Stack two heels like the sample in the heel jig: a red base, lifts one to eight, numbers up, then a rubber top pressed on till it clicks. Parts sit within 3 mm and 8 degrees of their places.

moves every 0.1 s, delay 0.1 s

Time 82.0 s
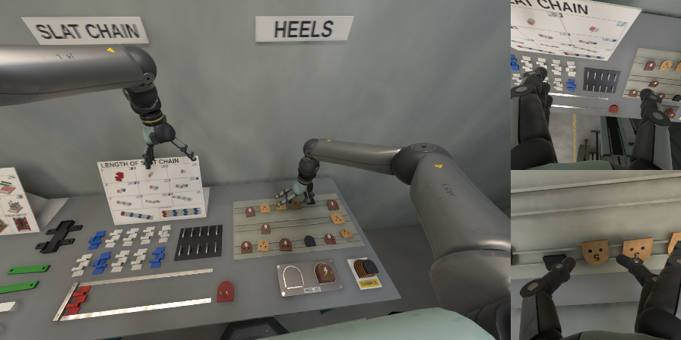C544 R552670372500600499401500490058t500461645i523602629m500537646r477602630e594565318 L426599365500600499599500513126t500576645i523426647m500426647r477426647e406515293

R499503505501499500500
hold
hold
hold
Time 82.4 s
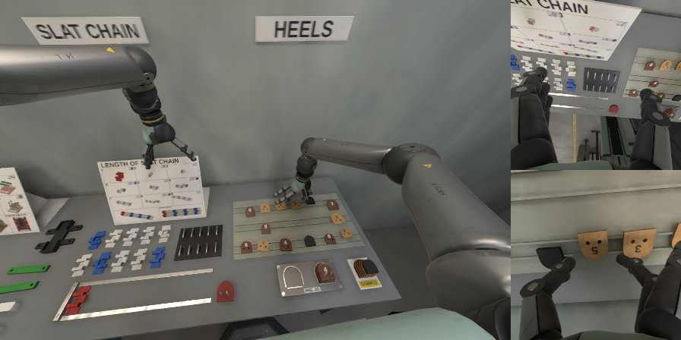C544 R552671374500600500401500489058t500461645i523602629m500537646r477602630e590566320 L426599365500600499599500513126t500576645i523426647m500426647r477426647e406515293

R500504497500499500500t500501500m500498500
R501509495500497500500t500504500m500494500e495501502
R502514495500497500500t500501500m500499500e494505502
R501515496500497500500t500505500m500493500
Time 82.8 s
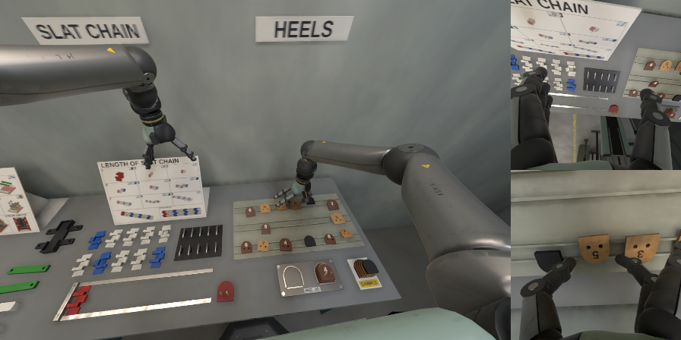C544 R552674373500600500401500486054t500463645i523602629m500535646r477602630e590566320 L426599365500600499599500513126t500576645i523426647m500426647r477426647e406515293

R500514496t500499500m500502500
R500509499t500499500
hold
R500500498t500499500
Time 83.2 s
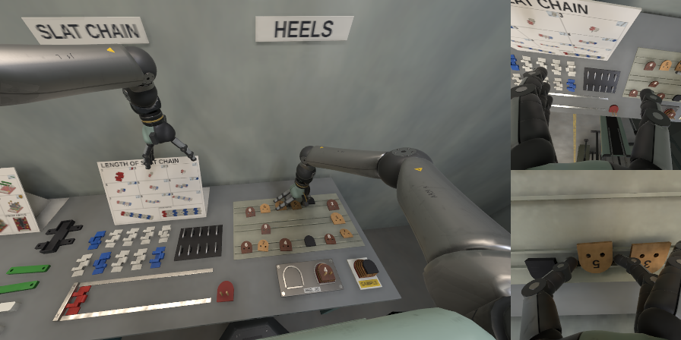C544 R553680373500600499401500484054t500463645i523602629m500535646r477602630e588569320 L426599365500600499599500513126t500576645i523426647m500426647r477426647e406515293

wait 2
R500499499t500501500m500499500
Rt500505500m500495500
hold
Rm500495500
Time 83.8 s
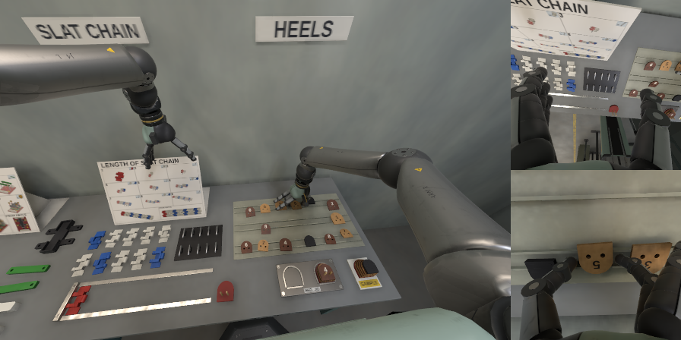C544 R552680373500600500401500484053t500464645i523602629m500535646r477602630e588569320 L426599365500600499599500513126t500576645i523426647m500426647r477426647e406515293

Rt500505500m500495500
Rt500501500m500499500
Rt500505499i500499501m500492498
Rt500511497i500496503m500482495r500497503
R500498498t500516496i500493506m500475493r500493506
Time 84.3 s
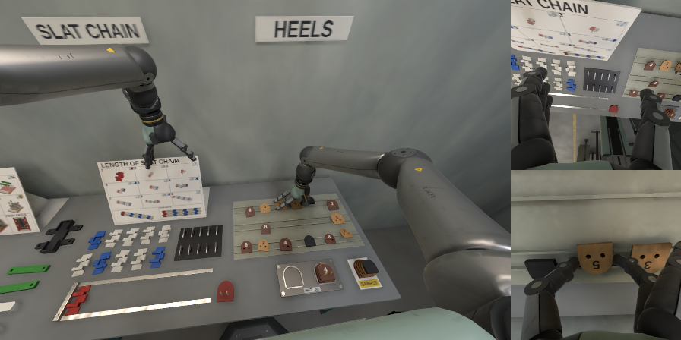C544 R552680373500600500401500484046t500467645i523602629m500531646r477602630e588569320 L426599365500600499599500513126t500576645i523426647m500426647r477426647e406515293

R500492496i500493505r500492507
R501484492t500517496i500494505m500476493r500493506
R504480479501501500500i500494505r500493505
R507481464500501500500i500493504
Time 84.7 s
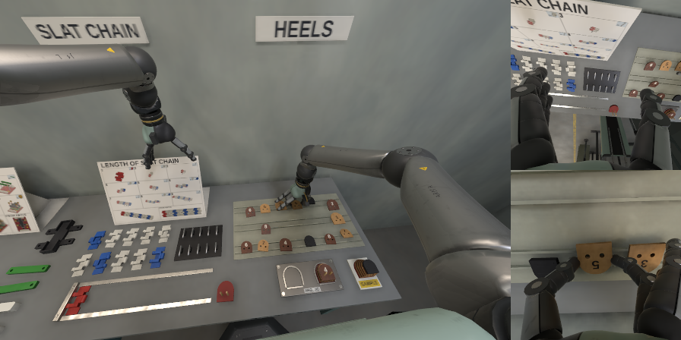C544 R553677371500600500401500484043t500468644i523595636m500529646r477595636e591568319 L426599365500600499599500513126t500576645i523426647m500426647r477426647e406515293

R509485453500501500500r500497502
R509489447500501500500i500495503
R510492444499501500500i500493504r500501499e531494480
R510492446499501500500
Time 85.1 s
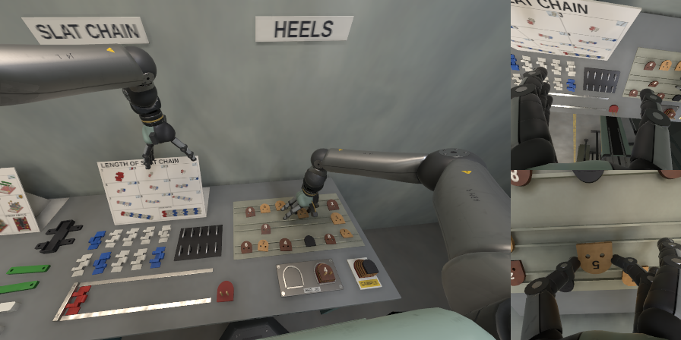C544 R556670353500600501401500486043t500468644i523588640m500529646r477587641e606564311 L426599365500600499599500513126t500576645i523426647m500426647r477426647e406515294

R510492446
R510493445499501500500i500496502
R509493445
R509493445e520498478
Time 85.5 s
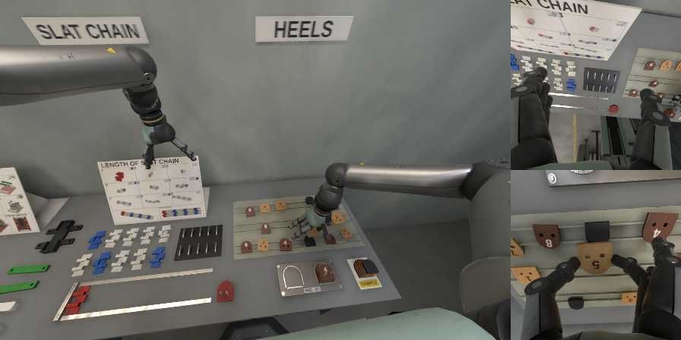C544 R560667330500600500401500487043t500469644i523581644m500529646r477584643e619563300 L426599365500600499599500513126t500576645i523426647m500426647r477426647e406515294

R509494447499501500500e519498478
R509495451i500498501e518499478
R507498462e512500484
R504500474
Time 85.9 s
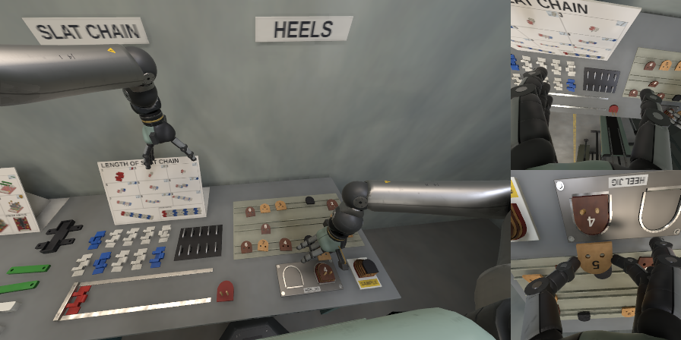C544 R564665307500600500401500488043t500469644i523580645m500529646r477584643e628562290 L426599366500600499599500513126t500576645i523426647m500426647r477426647e406515294

R501500488
R500500496
hold
hold
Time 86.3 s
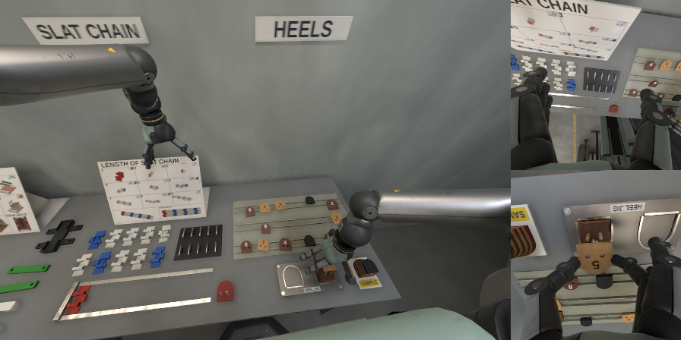C544 R565665301500600500401500488043t500469644i523578645m500529646r477584643e630562287 L426599366500600499599500513126t500576645i523426647m500426647r477426647e406515294

R500500495500501500500
R500501491
R500502488
R500503489499500500500
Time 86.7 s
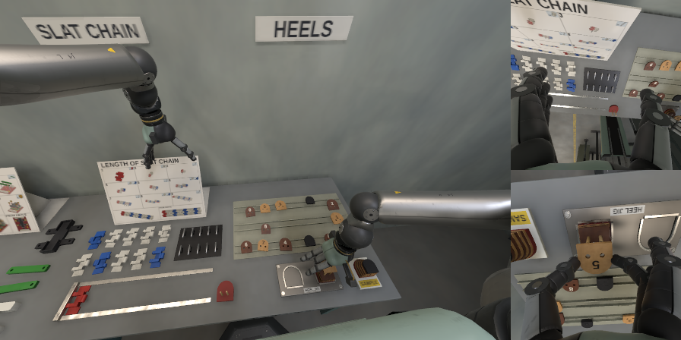C544 R565665299500600499401500489043t500469644i523578645m500529646r477584643e631562286 L426599366500600499599500513126t500576645i523426647m500426647r477426647e406515294

R501503494
R500503498
R500502499
R499502499
